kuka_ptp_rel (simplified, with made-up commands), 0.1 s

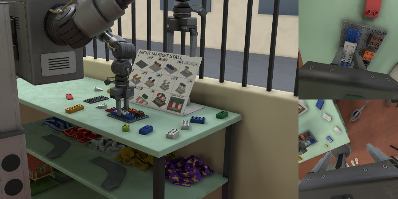R joints 132 40 -116 117 -78 29 162, 459 -292 363, 0 0 -100, 0 -100 0, 110. L joints 84 14 -114 101 -66 -10 95, 456 113 31, 0 0 -100, 99 16 0, 32. Torso joints 762. Base. Camera -402 -1291 560, 56 78 -27, 81 -59 0

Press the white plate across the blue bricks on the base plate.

L: GRIP(45.4)
